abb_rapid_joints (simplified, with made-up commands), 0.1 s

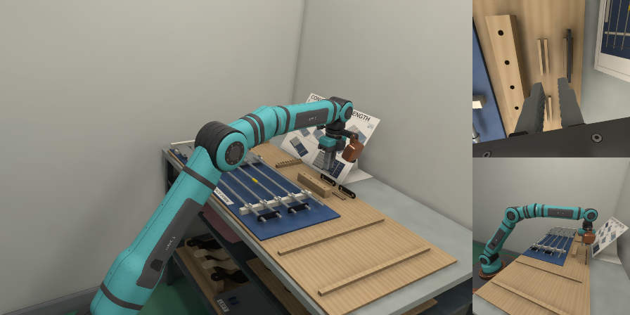R joints -34 35 57 0 88 91, 834 517 100, 0 0 -100, 84 54 0, 17. Camera 266 -774 705, 14 90 -40, 99 -13 7
MoveAbsJ [-33.8,34.7,57.3,-0.2,87.7,91.2], v10, fine, tool0;
g_MoveTo 17.4;

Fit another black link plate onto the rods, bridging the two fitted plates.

MoveAbsJ [-34.4,38.7,53.8,-0.3,87.3,101.3], v300, fine, tool0;
